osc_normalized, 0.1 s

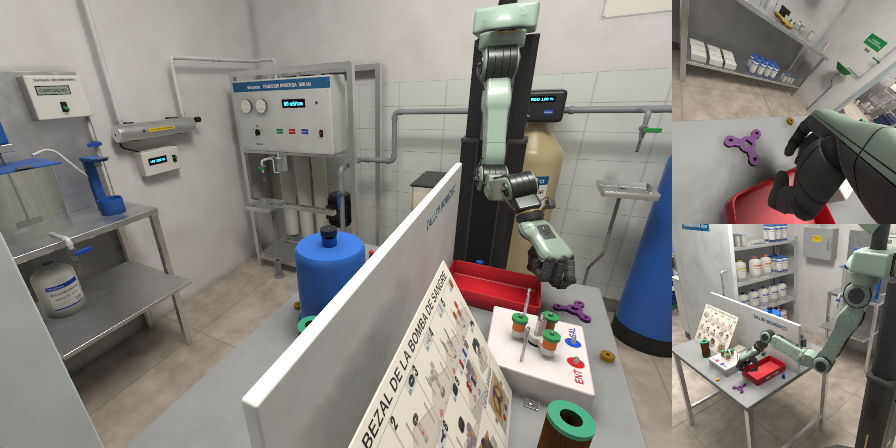R 599 219 76, 0 0 -100, 76 65 0, 15, tips 22 32 129, 23 80 130, 8 52 89, -13 48 80. Base. Camera 1500 119 576, -80 -46 -38, -48 87 -5

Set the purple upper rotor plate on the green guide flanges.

[-0.008, 0.033, -0.034, 0.003, 0.004, -0.100, 0.74, 0.000, 0.000, 0.000, 0.000, 0.000, 0.000, 0.000, 0.000, 0.000, 0.000, 0.000, 0.000, 0.000, 0.000, 0.000]
